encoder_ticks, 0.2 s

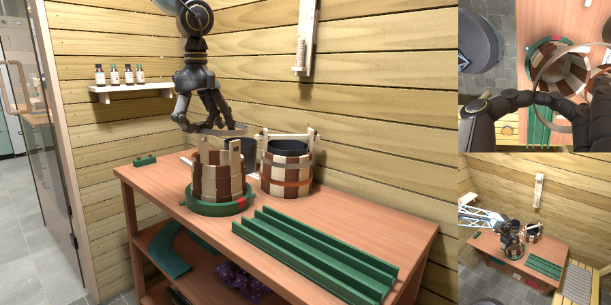R joints 19 31 -33 108 23 47 -25, 505 -437 1014, 1 0 -100, 78 -63 1, 0, tips 0 -12 157, 30 106 172, 0 7 159, -30 95 176. Torso joints 525. Camera -203 -622 1191, 94 14 -31, 14 -99 0
2262,2401,1672,3279,2307,2581,1766,0,0,-12,157,30,106,172,0,7,159,-30,95,176,525

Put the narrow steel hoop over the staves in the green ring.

2263,2409,1672,3270,2306,2591,1769,0,0,-1,149,30,108,171,0,-12,146,-30,95,176,525
